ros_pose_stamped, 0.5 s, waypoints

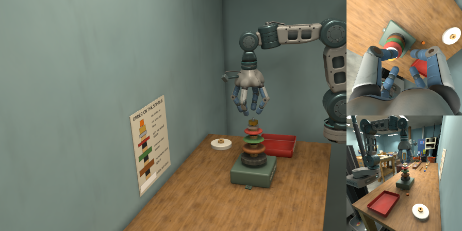R 534 133 270, 0 1 -100, -16 -99 -1, 50, tips 0 -34 157, 34 0 157, 0 35 157, -34 0 157. Base. Camera 217 1485 724, 41 -86 -32, -91 -41 -8
pose: {position: {x: 0.5342, y: 0.1334, z: 0.2701}, orientation: {x: -0.997, y: 0.079, z: 0.000, w: 0.003}}
gripper: {position: 0.0499}
thumb: {thumb_x: 0.0000, thumb_y: -0.0343, thumb_z: 0.1572}
index: {index_x: 0.0344, index_y: 0.0000, index_z: 0.1574}
middle: {middle_x: 0.0000, middle_y: 0.0345, middle_z: 0.1574}
ring: {ring_x: -0.0342, ring_y: 0.0000, ring_z: 0.1575}
base: {forward: 0.0000, left: 0.0000, turn_left: 0.000}

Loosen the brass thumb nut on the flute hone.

pose: {position: {x: 0.5135, y: 0.1702, z: 0.2541}, orientation: {x: -0.955, y: 0.298, z: 0.001, w: 0.000}}
thumb: {thumb_x: 0.0000, thumb_y: -0.0351, thumb_z: 0.1568}
index: {index_x: 0.0346, index_y: 0.0000, index_z: 0.1574}
middle: {middle_x: 0.0000, middle_y: 0.0348, middle_z: 0.1575}
ring: {ring_x: -0.0349, ring_y: 0.0000, ring_z: 0.1575}
